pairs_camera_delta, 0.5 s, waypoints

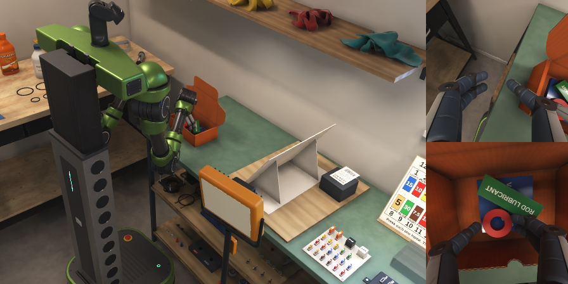R -136 -87 2266, 14 72 69, 62 48 -62, 54, tips 0 -37 145, 12 32 144, -12 38 146. L -267 -227 2321, 24 36 90, 87 32 -36, 32, tips 0 25 146, 12 -24 147, -12 -24 147. Base. Camera 1315, 5 -81 -59

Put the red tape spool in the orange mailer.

R: position x=+1 y=-5 z=-5 rotation rx=-0.1 ry=-0.7 rz=+0.9 grip=+17 thumb thumb_x=+0 thumb_y=-6 thumb_z=+0 index index_x=+0 index_y=+22 index_z=+4 middle middle_x=+0 middle_y=+4 middle_z=+0 | L: position x=+0 y=+0 z=+1 rotation rx=+0.0 ry=+0.0 rz=+0.1 grip=+1 thumb thumb_x=+0 thumb_y=-1 thumb_z=+0 index index_x=+0 index_y=+0 index_z=+0 middle middle_x=+0 middle_y=+0 middle_z=+0 | base forward=+0 left=+0 turn_left=+0.0
